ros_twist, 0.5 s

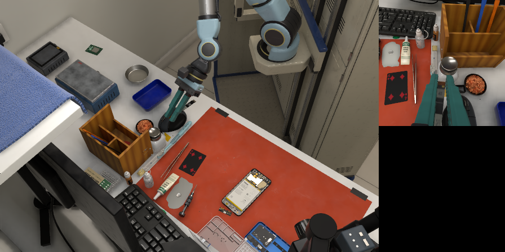R 437 -540 882, 47 -59 -66, -79 -62 0, 13. Camera 1209 -511 1892, -58 2 -81, 10 99 -5

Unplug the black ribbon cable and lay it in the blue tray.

twist: {linear: {x: -0.084, y: -0.039, z: -0.007}, angular: {x: 0.00, y: 0.00, z: 0.00}}
gripper: {position: 0.010}
